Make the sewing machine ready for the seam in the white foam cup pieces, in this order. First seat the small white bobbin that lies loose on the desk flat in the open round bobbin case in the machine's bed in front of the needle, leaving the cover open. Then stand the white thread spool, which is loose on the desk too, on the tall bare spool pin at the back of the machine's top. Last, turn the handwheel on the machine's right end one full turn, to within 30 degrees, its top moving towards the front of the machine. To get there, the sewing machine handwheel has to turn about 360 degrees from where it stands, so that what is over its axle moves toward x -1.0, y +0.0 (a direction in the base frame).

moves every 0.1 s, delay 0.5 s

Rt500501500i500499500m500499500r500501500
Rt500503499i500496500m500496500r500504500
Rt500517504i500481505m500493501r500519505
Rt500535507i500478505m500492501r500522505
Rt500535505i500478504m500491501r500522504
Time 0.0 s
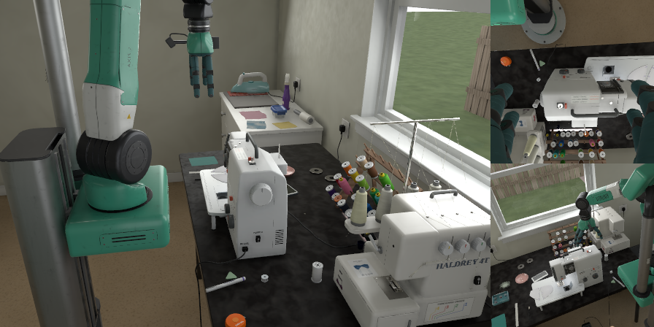C523 R469561540500600500482500598126t518426647i518574647m482574647r482426647e438482473

Rt500530501i500478502m500491501r500522502
Rt500519498i500478500m500492500r500522500
Rt500514497i500478499m500492500r500522499
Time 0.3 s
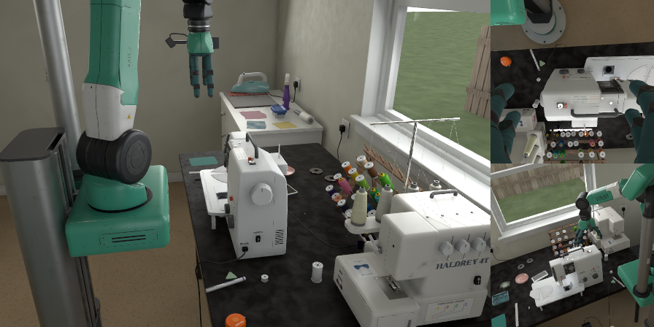C523 R469561540500600500482500598126t518428647i518572647m482572647r482428647e438482473

Rt500511495i500478497m500493499r500522497
Rt500508496i500479496m500493499r500521496
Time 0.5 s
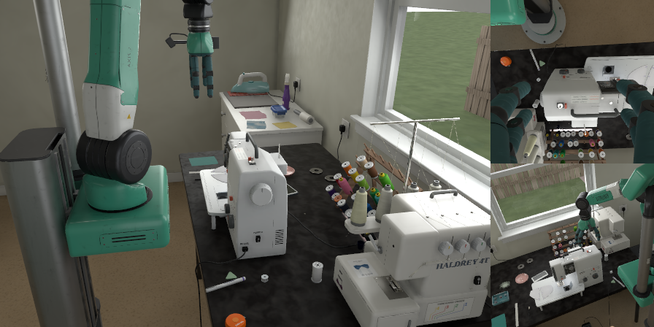C523 R469561540500600500482500598098t518445651i518559651m482567648r482442651e438482473

Ri500481494m500494499r500521494
Rr500518493
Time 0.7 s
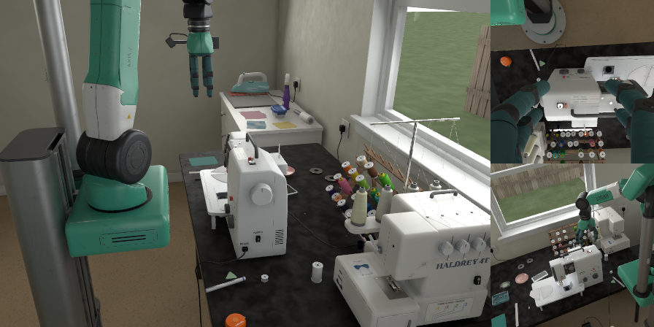C523 R469561540500600500482500598063t518467653i518546652m482561648r482454652e438482473

Rr500513493
Rr500509494
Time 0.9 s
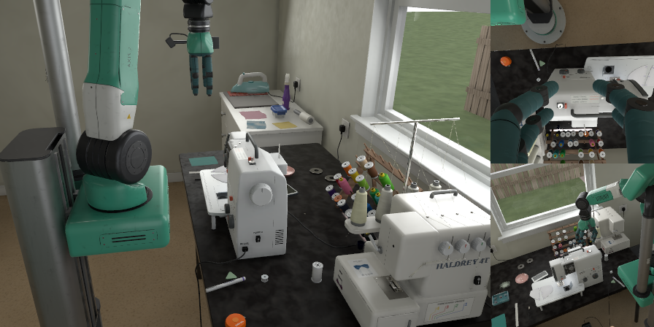C523 R469561540500600500482500598033t518479650i518528652m482555648r482472652e438482473

R502504497i500499500r500506494
R505509491499501501500r500505495
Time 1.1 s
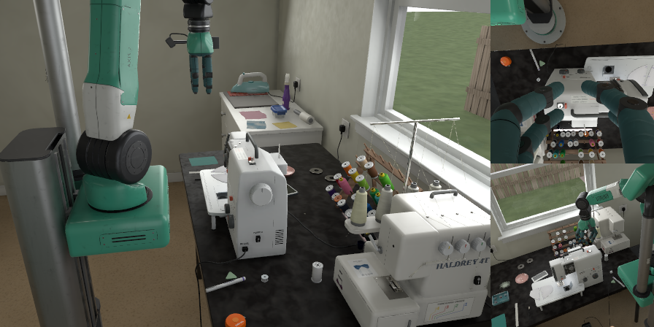C523 R469561540500600500482500598015t518484647i518515649m482550647r482485649e438482473

R510517483498502503500r500503496
R515524477497502504500
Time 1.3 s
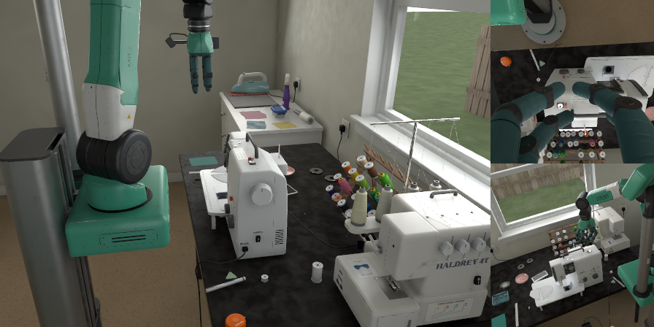C523 R469561540500600500482500598006t518485647i518507646m482548647r482496644e438482473

R520531470495501507500
R524535464494500510500
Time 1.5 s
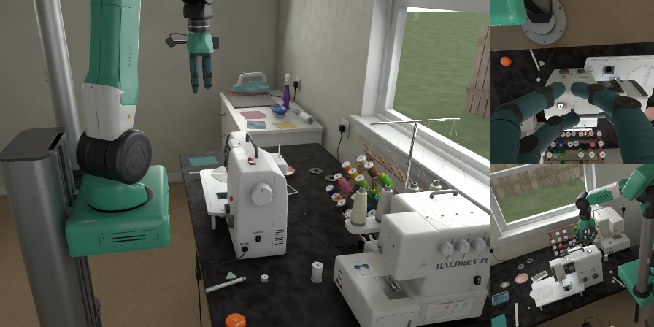C523 R469561540500600500482500598005t518485647i518506645m482548647r482501641e438482473

R528539459495500513500
R529540458496500513500
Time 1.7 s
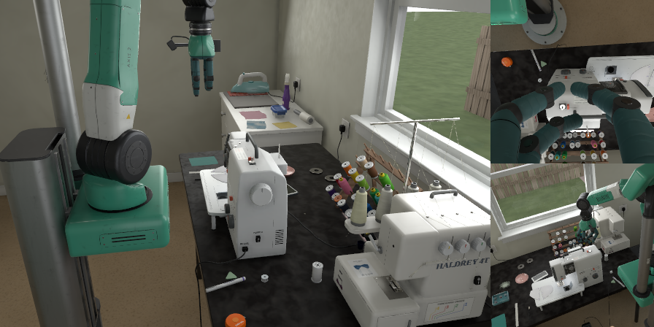C523 R470564538499600499483501599005t518485647i518506645m482548647r482504637e438482473

R528541458497501513500
R526542459498501511500
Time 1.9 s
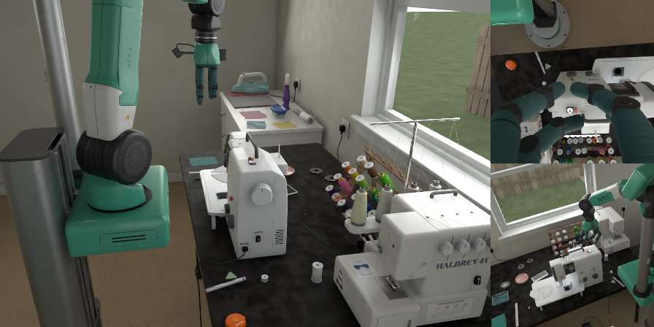C523 R473569533495600497484503599005t518485647i518506645m482548647r482505636e439482473

R523545461497502508500
R520548461496502504500
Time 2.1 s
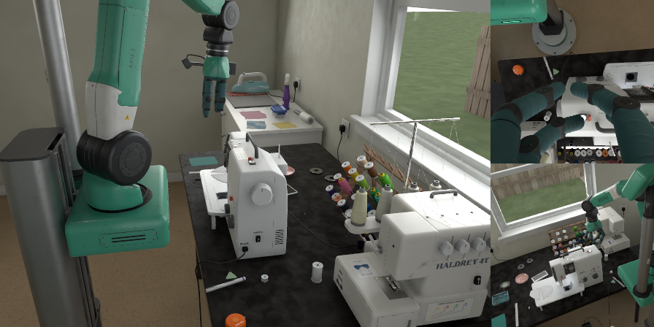C523 R478577525487599492484505599005t518485647i518506645m482548647r482505636e443483474

R518551465495502501500
R517552468495501500500
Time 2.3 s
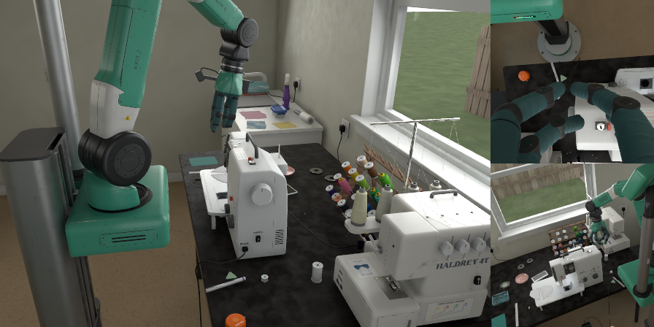C523 R484586516477597490483506598005t518485647i518506645m482548647r482505636e450485477

R517555473497499500500
R517558477500498501500
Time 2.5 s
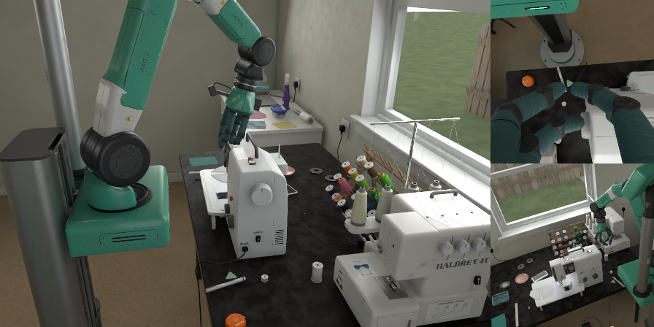C523 R489594507469595490484506599005t518485647i518506645m482548647r482505636e458487478

R516560481503498503500
R516560484506497505500
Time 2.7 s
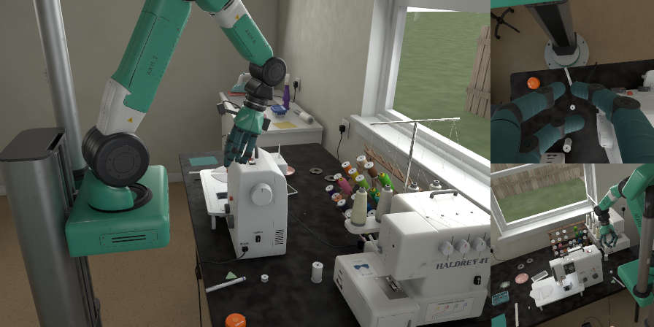C523 R493605499466593487486508599005t518485647i518506645m482548647r482505636e467491480

R516561487510497507500
R515562489513497508500
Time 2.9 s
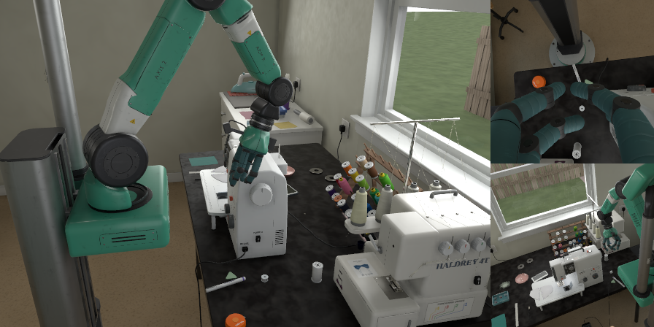C523 R496616493466593485486511598005t518485647i518506645m482548647r482505636e476495481

R513560490514497507500
R511558492514498506500
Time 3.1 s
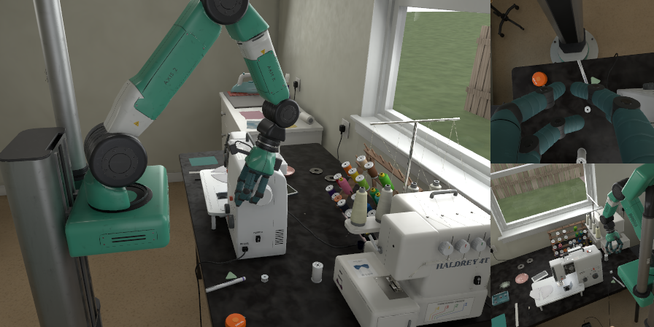C523 R499625489465592485485511598005t518485647i518506645m482548647r482505636e485502482

R508550496512499504500
R506542500510499502500
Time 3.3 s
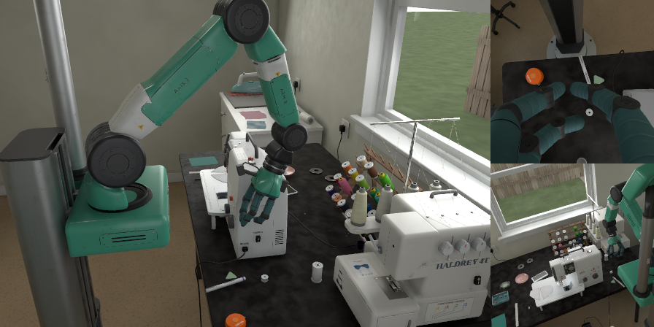C523 R503641485460591489482504598005t518485647i518506645m482548647r482505636e497512482

R504531503507499500500
R502522504
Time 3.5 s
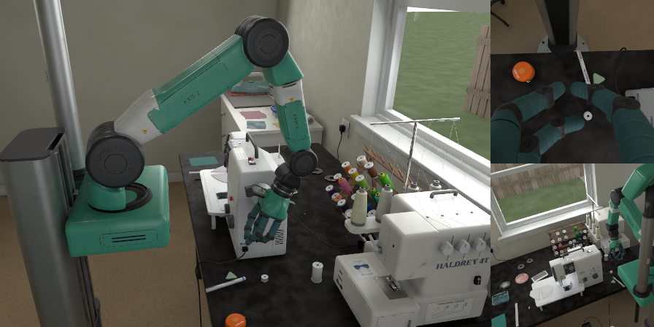C523 R505650484456590495481496598005t518485647i518506645m482548647r482505636e507523479

R501513503501500500500
hold
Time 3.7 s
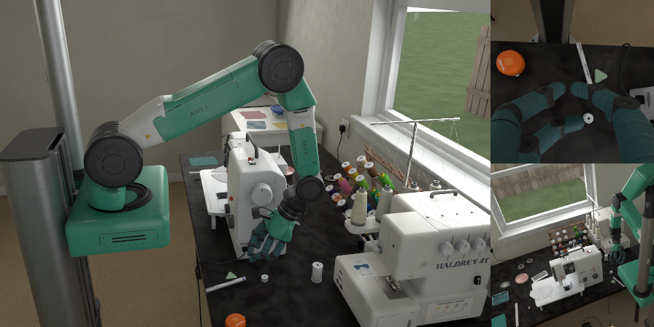C523 R508665482450587505480483596005t518485647i518506645m482548647r482505636e516536475

hold
R501499500
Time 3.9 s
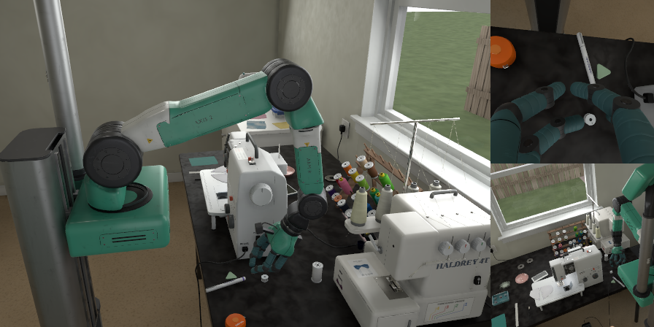C523 R509673483449586510479476595005t518485647i518506645m482548647r482505636e520545473

hold
R501504502
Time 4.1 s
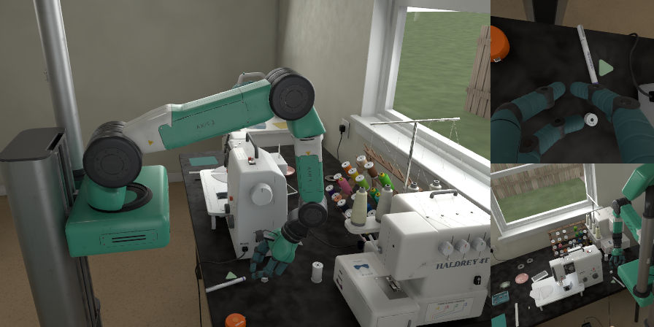C523 R509677483449585511479475594005t518485647i518506645m482548647r482505636e522550473

R501510505
R502516508
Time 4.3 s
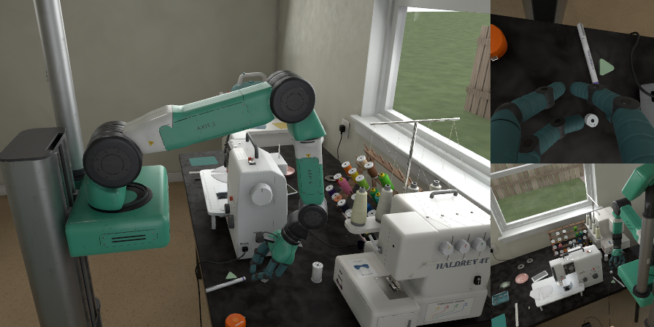C523 R509678484449585511479475594005t518485647i518506645m482548647r482505636e522551473

R503521510
R504521510
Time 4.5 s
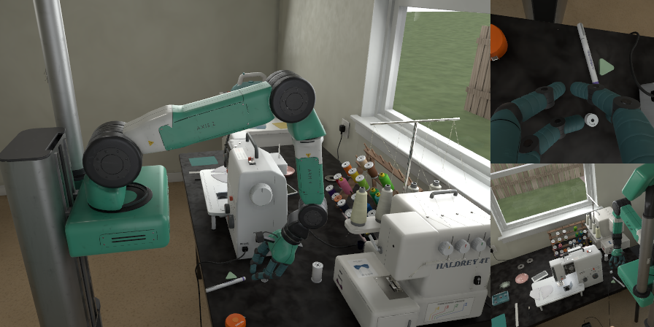C523 R509678484449585511479475594005t518485647i518506645m482548647r482505636e522551473

R503519510
R502515508
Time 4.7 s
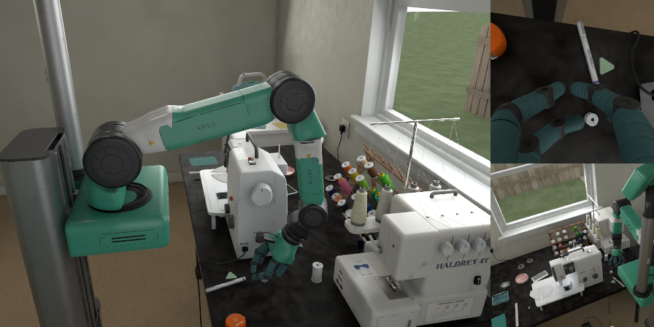C523 R510679484449585511479475594005t518485647i518506645m482548647r482505636e522552473

R501510505
R501506502
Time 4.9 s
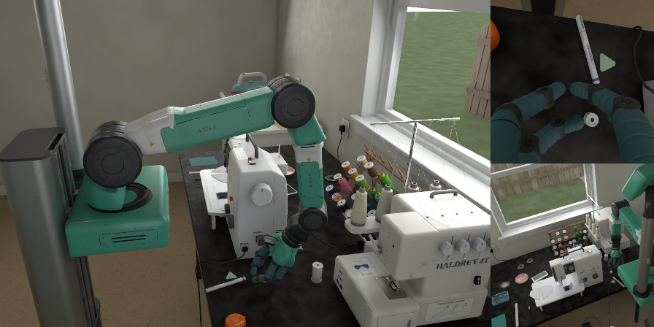C523 R510683486449585511479475594005t518485647i518506645m482548647r482505636e523555475

hold
hold
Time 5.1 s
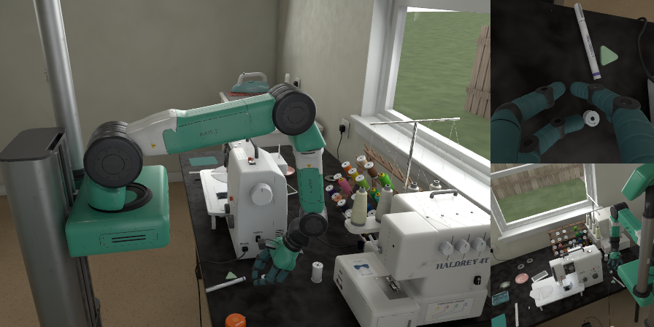C523 R511687488449585511479475594005t518485647i518506645m482548647r482505636e524560476

hold
Rm500495500
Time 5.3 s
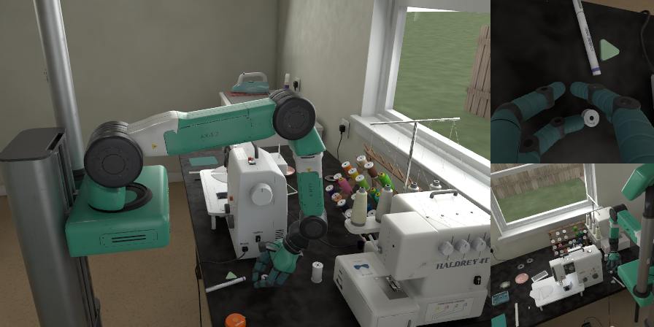C523 R511690490449585511479475594005t518485647i518506645m482548647r482505636e524563478

hold
Rm500495500
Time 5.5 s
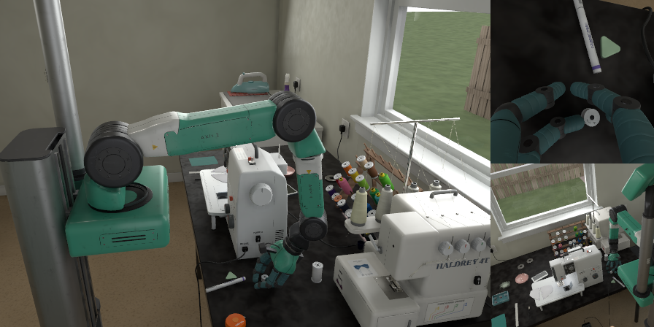C523 R511691490449585511479475594005t518485647i518506645m482548647r482505636e524564478

Rm500495500
Rm500495500
Rm500495500
Rm500495500
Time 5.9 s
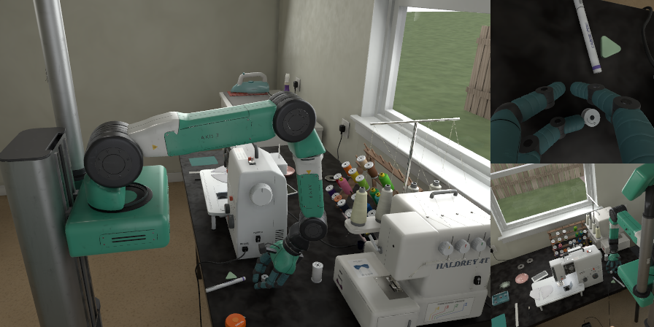C523 R511691490449585511479475594005t518485647i518506645m482548647r482505636e524564478

Rm500495500
Rm500495500
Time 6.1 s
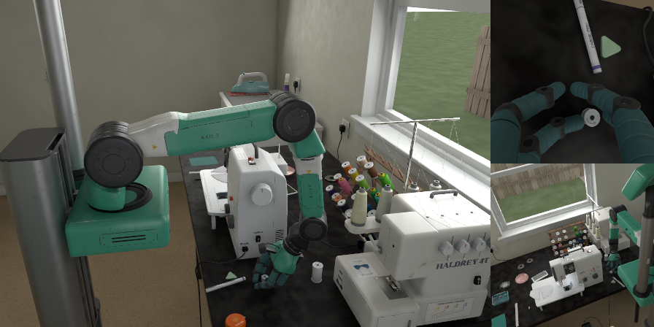C523 R511691490449585511479475594005t518485647i518506645m482544647r482505636e524564478

Rm500495499
Rr500501500
